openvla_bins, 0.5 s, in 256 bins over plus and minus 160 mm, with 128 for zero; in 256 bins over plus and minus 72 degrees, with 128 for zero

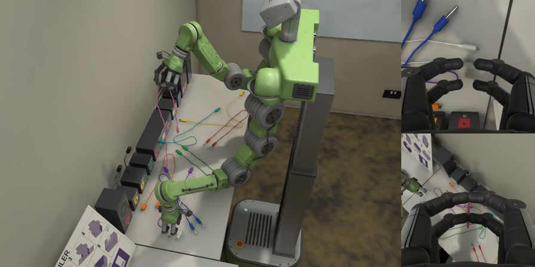R -166 -194 1474, -50 80 33, -50 -58 64, 0, tips 18 -4 131, 18 5 131, -18 7 131, -18 -7 131. L -116 396 1503, 4 71 70, -23 69 -69, 14, tips 18 15 131, 18 -15 130, -18 -15 131, -18 15 131. Base. Camera 2249, -4 -72 -70

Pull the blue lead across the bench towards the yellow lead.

128 128 128 128 128 128 0 128 128 128 128 128 128 128 128 128 128 128 128 128 128 128 128 128 128 30 128 128 128 128 128 128 128 128 128 128 128 128 128 128 128
